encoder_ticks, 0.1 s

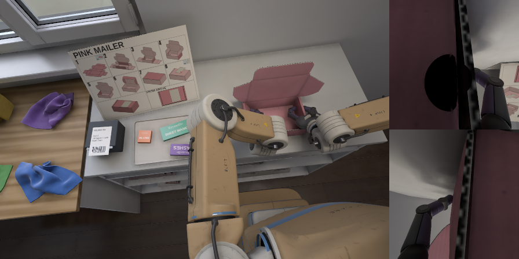R joints 82 0 -117 94 -75 -65 97, 487 -101 784, 80 -4 -60, -3 100 -10, 3, tips 0 -8 145, 0 12 144. L joints 89 1 -124 100 -69 -61 106, 491 110 798, 80 0 -60, 0 100 0, 42, tips 0 29 146, 0 -30 147. Torso joints 438. Base. Camera 107 282 1559, 40 4 -91, -9 -99 -8
2977,2047,716,3113,1194,1307,3153,3,0,-8,145,0,12,144,3062,2056,640,3183,1261,1356,3248,42,0,29,146,0,-30,147,438,0,0,2048

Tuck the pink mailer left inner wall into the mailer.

2956,2030,702,3083,1189,1279,3166,0,0,11,135,0,-14,131,3054,2055,631,3178,1269,1338,3249,36,0,24,146,0,-29,147,437,0,0,2048
